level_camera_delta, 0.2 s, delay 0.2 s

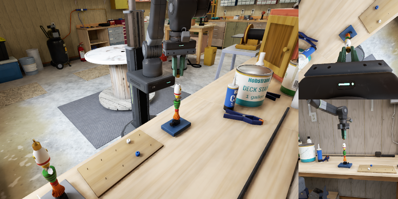R 103 223 623, 0 100 -1, -99 0 -14, 15. Camera 495, -2 48 88, 100 4 0

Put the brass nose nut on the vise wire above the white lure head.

R502500503501499499493
